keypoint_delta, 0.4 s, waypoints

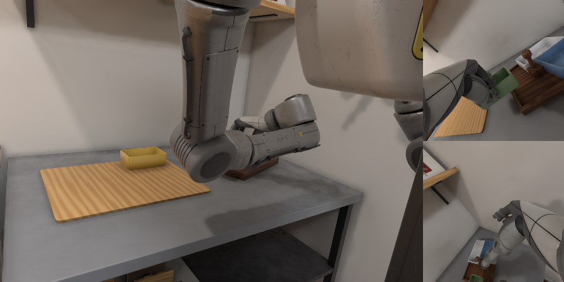R 339 -68 888, -68 56 47, 61 7 79, 104, tips 9 -10 133, 25 112 135, 7 113 135, -11 113 131. L 111 244 879, -28 93 21, 72 35 -60, 0, tips 18 -45 133, 24 -59 135, 5 -58 135, -12 -59 130. Base. Camera 352, 2 25 97, 100 -10 0

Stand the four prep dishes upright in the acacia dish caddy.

R501500500500500500500500500i500500500r500500500 L565517549501499501501499501t501462478i496525486m500511494r500503499 B500500500
